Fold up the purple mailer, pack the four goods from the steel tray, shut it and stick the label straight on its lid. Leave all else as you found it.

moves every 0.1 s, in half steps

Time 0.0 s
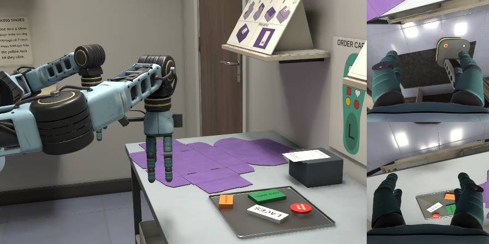C514 R486597521500600500497500600112t519434631i519566631m481566631r481434631e445553455 L433598610501600500504500400112t519566631i519434631m481434631r481566631e368568645

R496502496 L496500499
R496496499 L496494499
R496482499e502486516 L496480499e520466503
R496462499e502468516 L497462497e520448503
R496446496e502450513 L497446497e520430503
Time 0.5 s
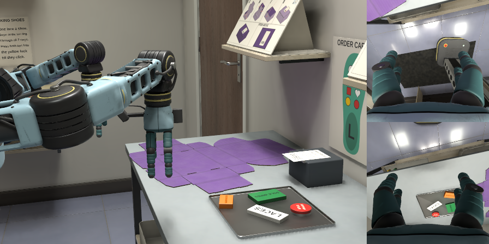C514 R486594521500600500497500600112t519434631i519566631m481566631r481434631e445550455 L433595610500600500504500400112t519566631i519434631m481434631r481566631e368566645

R496440496e502446513 L497440497e520424503
R496444496e502446513 L496444499e517424503
R496458499e502460516 L496458499e517436503
hold
hold
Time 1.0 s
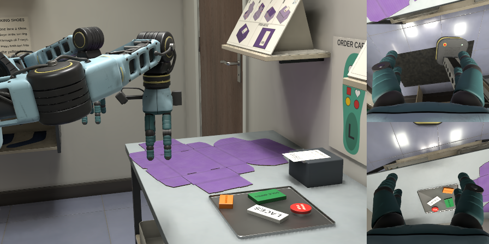C514 R485584521500600500497500600112t519434631i519566631m481566631r481434631e445540455 L433585609500600500504500400112t519566631i519434631m481434631r481566631e367556645

hold
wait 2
L500502497500500497500
L507506499497500494500
L517514500494500492500
L530522501491500486500
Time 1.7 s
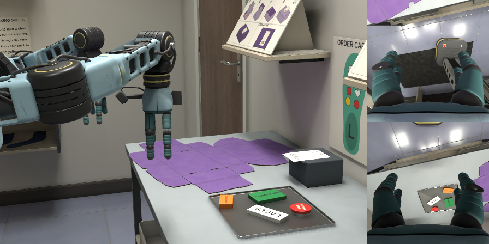C514 R486584521500600500497500600112t519434631i519566631m481566631r481434631e445540455 L435586609503600499503499400112t519566631i519434631m481434631r481566631e367556645

L541530504488500480500e513508498
L552538504486502475500e511520497
L562546505484504470500e508526497
L574554505484506465500e506526497
L583560503485508458500e508532494
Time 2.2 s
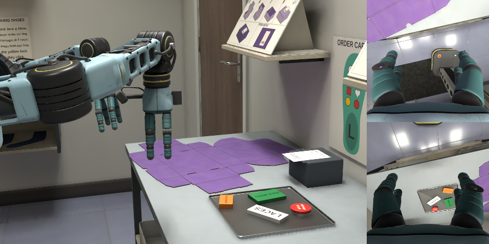C514 R486584521500600500497500600112t519434631i519566631m481566631r481434631e445539455 L446594610518598490501489401112t519566631i519434631m481434631r481566631e366562644

L592564501487510451500e508540491
L598570495488514446500e513548487
L602574485492518442500e517556483
L604574468497524438500e524562479
L606574447501528434500e532566476
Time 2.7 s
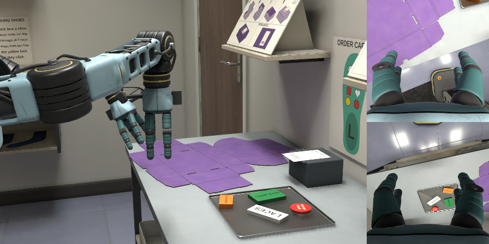C514 R486584521500600500497500600112t519434631i519566631m481566631r481434631e445539455 L468607609549585480486484402112t519566631i519434631m481434631r481566631e365575640

L607568420506534428500e542568471
L605556390511542421500e555568467
L603532358523554408500e569568461
L600490335547570386500e582562460
L590432331579582356500e593542465
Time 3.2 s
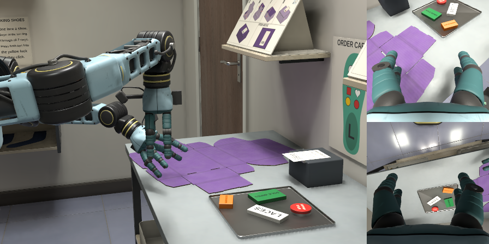C514 R486584521500600500497500600112t519434631i519566631m481566631r481434631e445539455 L491616588579552467455512412112t519566631i519434631m481434631r481566631e374587634

L566374344614588326500
L526338360641586302500
L475334369652582285500e589460509
L421358369645582278500e589446512
L377406371628592289500e589446506
